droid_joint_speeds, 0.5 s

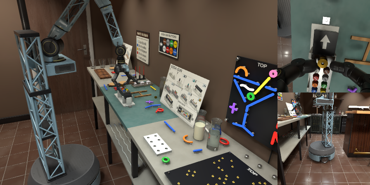R joints 32 34 -1 129 3 17 -26, 477 -262 1009, 1 0 -100, 99 -16 1, 24, tips 0 -25 158, 30 124 158, 0 22 160, -30 123 158. Torso joints 680. Base. Camera -292 -1567 1554, 54 76 -37, 81 -58 0

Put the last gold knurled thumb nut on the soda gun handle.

[-0.01, -0.02, 0.00, -0.18, -0.14, 0.15, -0.13, 0.82, 0.000, -0.004, -0.001, 0.000, 0.000, 0.000, 0.000, 0.004, 0.000, 0.000, 0.000, 0.000, 0.000, 0.000, 0.000, 0.000]
